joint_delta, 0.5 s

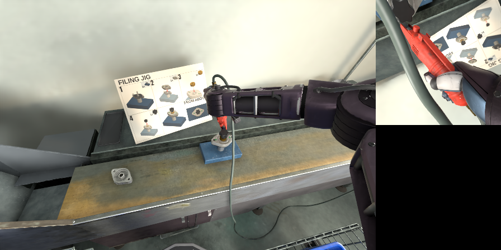R joints 106 5 -115 89 33 -56 -21, 637 90 259, 96 -26 -5, 17 74 -65, 0, tips 46 49 81, 20 41 96, 6 20 70, -5 22 72, -16 22 69. Torso joints 600. Base. Head 22 45. Camera 129 29 578, 65 26 -71, 37 -93 0

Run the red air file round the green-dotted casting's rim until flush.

R508502503501536501486500t493515488i497494497m500500494r500499497l502497493 B500500500 E500500
